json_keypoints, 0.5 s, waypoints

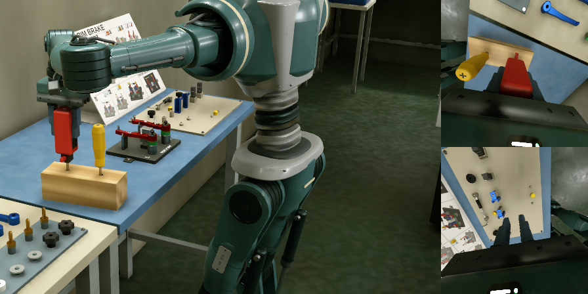R 423 -321 146, 0 0 -100, -99 -17 0, 19. L 355 350 164, 1 0 -100, 95 31 1, 42. Base. Camera -663 1384 734, 46 -80 -39, -86 -52 4
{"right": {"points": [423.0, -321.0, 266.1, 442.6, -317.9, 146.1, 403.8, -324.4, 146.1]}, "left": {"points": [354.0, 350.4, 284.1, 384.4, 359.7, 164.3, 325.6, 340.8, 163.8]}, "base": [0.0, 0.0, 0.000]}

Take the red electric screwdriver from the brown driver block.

{"left": {"points": [354.0, 350.4, 328.0, 379.6, 358.1, 208.1, 330.3, 342.3, 207.8]}, "base": [0.0, -0.1, 0.000]}
